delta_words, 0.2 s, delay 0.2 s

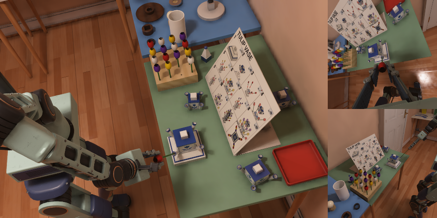R -164 1063 520, 35 78 52, 28 44 -85, 27. Base. Camera 1212, -11 82 56, 99 13 0

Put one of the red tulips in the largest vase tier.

R right 13 down 28 away 18 tipaway 0 close 5 B500500500
